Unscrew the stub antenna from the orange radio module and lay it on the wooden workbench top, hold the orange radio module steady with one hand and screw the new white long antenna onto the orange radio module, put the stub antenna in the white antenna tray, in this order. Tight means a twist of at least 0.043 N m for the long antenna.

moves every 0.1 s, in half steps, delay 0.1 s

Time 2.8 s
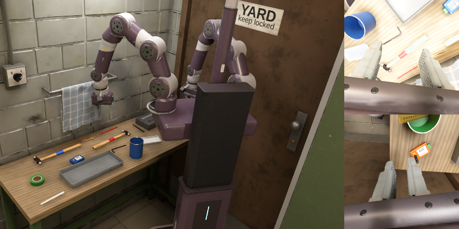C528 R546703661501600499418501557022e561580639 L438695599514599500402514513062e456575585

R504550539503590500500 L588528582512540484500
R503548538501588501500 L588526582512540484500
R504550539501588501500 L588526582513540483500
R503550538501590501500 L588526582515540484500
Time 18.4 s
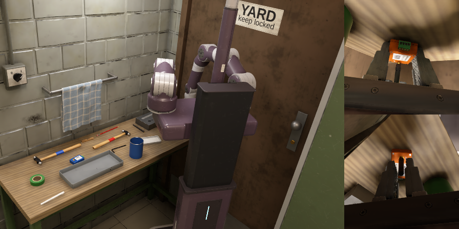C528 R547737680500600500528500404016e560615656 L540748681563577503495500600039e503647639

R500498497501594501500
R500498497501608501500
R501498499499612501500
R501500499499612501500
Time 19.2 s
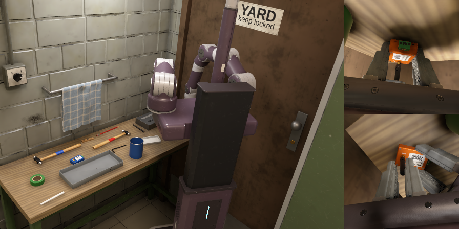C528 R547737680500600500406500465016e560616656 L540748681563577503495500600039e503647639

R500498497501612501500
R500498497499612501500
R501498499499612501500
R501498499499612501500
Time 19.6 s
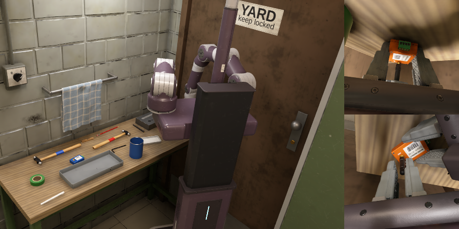C528 R547737680500600500411500546016e560616656 L540748681563577503495500600039e503647639

R500498497501610501500
R500498497501612501500
R500498497499612501500
R500498500499612501500
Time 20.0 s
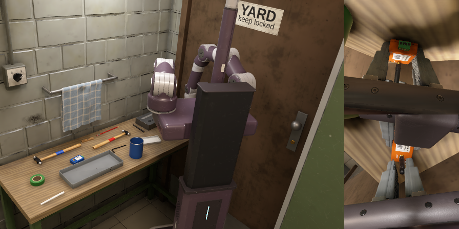C528 R547737680500600500473500596016e560615656 L540748681563577503495500600039e503647639

R500498500500612500500
R501498499501612501500
R500498497501606501500
R500498497500568500500
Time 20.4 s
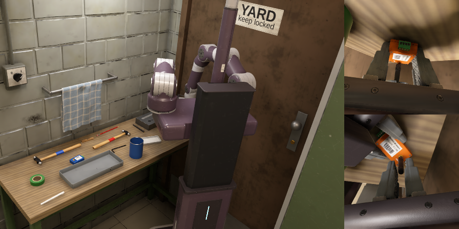C528 R548737680500600500552500586016e561616656 L540748681563577503495500600039e503647639

R499498499500524500500
hold
R501500499
R501498499500498500484
R501498499500488500500
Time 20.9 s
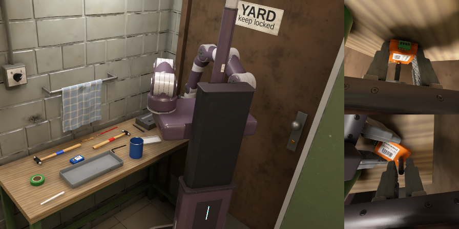C528 R547737680500600500568500574016e560616656 L540748681563577503495500600039e503647639

R501498499500472500500
R501498499500438500500
R501498499501408499500
R500498497501392499500
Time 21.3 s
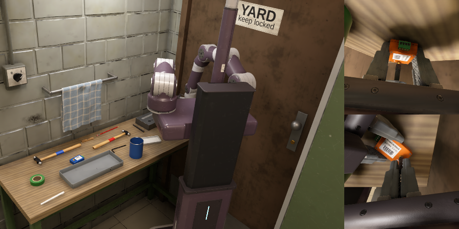C528 R547737680500600500549500587007e561616656 L540748681563577503495500600039e503647639

R500498497501388499500
R501498499501386499500
R501498499501386499500
R501498499501388499500
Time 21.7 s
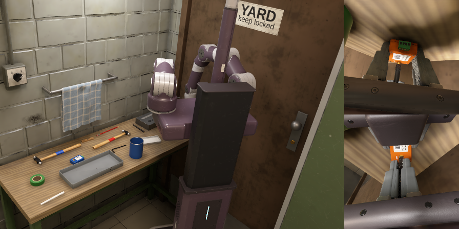C528 R547737680500600500471500596007e561616656 L540748681564577503495500600039e503647639

R501498499501388499500
R501498499501388499500
R501498499503388497500
R501498499503388497500
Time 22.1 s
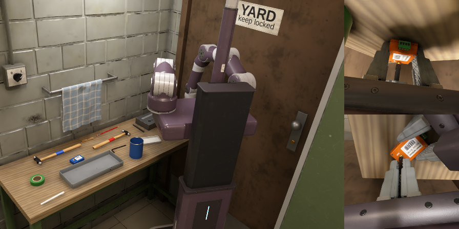C528 R547737680499600500410499544007e561616656 L540748681563577503495500600039e503647639

R501498499501388499500
R503498497501388499500
R503498497503388497500
R503498497503388497500
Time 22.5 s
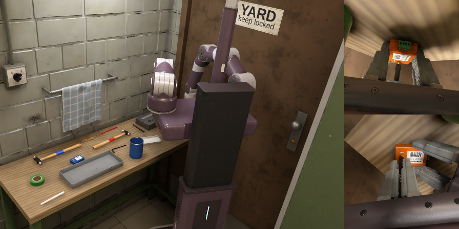C528 R547737680499600500407499463007e561616656 L540748681563577503495500600039e504647639

R503498497501388499500
R503498497501388499500
R503498497503388497500
R503498497503388497500
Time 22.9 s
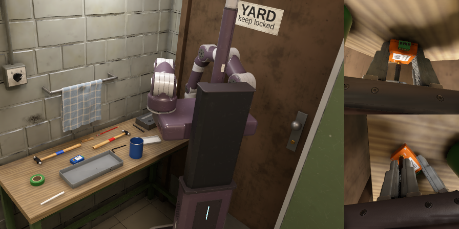C528 R547737680499600500464499407007e561616656 L540748681563577503495500600039e504647639

R501498499503394497500
R503498500501432499500
R503498500501476499500
hold
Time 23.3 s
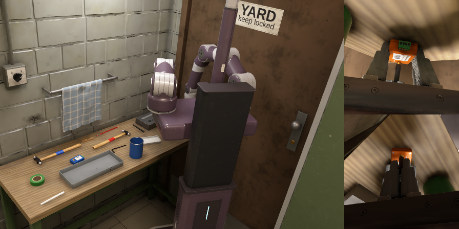C528 R547737680499600500532500405007e561616656 L540748681563577503495500600039e504647639

hold
R500498497500500500500
hold
hold
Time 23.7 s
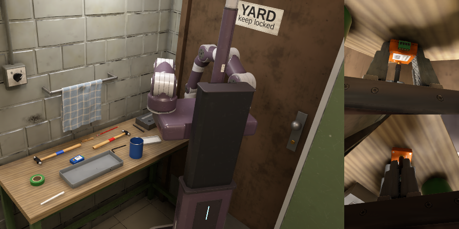C528 R547737680499600500534500406007e561616656 L540748681563577503495500600039e504647639

R501498499
R500498497500500500500
hold
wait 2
R501498499500502500515
